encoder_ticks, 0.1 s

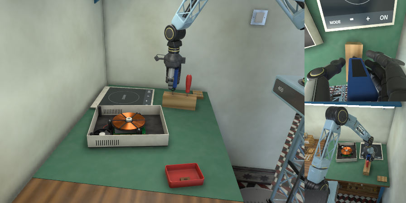R joints 21 40 -18 106 13 35 55, 584 -392 141, -2 -7 -100, -19 -98 7, 56, tips 0 -41 176, 30 39 178, 0 39 178, -30 38 178. Torso joints 563. Base. Camera 685 741 557, 0 -90 -43, -100 -2 4
2290,2501,1842,3254,2198,2446,2672,56,0,-41,176,30,39,178,0,39,178,-30,38,178,563,0,0,2048

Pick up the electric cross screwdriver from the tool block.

2289,2501,1841,3253,2197,2448,2673,57,0,-41,176,30,39,178,0,39,178,-30,39,178,563,0,0,2048
